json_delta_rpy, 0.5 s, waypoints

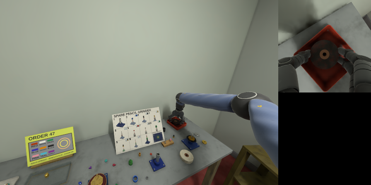R 1093 -103 36, 32 1 -95, 4 -100 0, 78, tips 0 -52 177, 15 49 178, -15 48 178. Base. Camera 148 24 700, 89 28 -35, 30 -95 0

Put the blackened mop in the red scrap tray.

{"arm": {"position": {"x": -0.5, "y": -0.9, "z": -5.6}, "rotation": {"roll": 0.0, "pitch": -0.1, "yaw": 0.0}, "grip": 0.42, "thumb": {"thumb_x": 0.0, "thumb_y": 21.7, "thumb_z": -2.9}, "index": {"index_x": 0.0, "index_y": -17.5, "index_z": -2.0}, "middle": {"middle_x": 0.0, "middle_y": -17.5, "middle_z": -2.1}}}
